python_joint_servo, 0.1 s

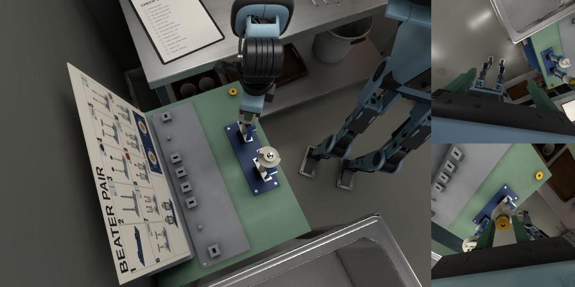R joints 99 99 -95 118 87 -83 101, 293 -515 995, 0 0 -100, -99 -14 0, 36. L joints 118 0 -71 85 -74 110 -90, 360 -61 1255, 0 0 -100, 0 -100 0, 110. Torso joints 503. Base. Camera 623 -480 1629, -31 -13 -94, -34 94 -1
right.servo_j([1.722, 1.728, -1.664, 2.057, 1.511, -1.444, 1.765])
right.gripper.move(0.036)
left.servo_j([2.059, 0.001, -1.237, 1.478, -1.291, 1.921, -1.567])
left.gripper.move(0.110)
torso.move(0.503)
base.move(0.000, 0.000, 0.000)

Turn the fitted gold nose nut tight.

right.servo_j([1.732, 1.729, -1.671, 2.057, 1.512, -1.446, 1.285])
left.servo_j([2.060, 0.001, -1.236, 1.479, -1.291, 1.922, -1.566])
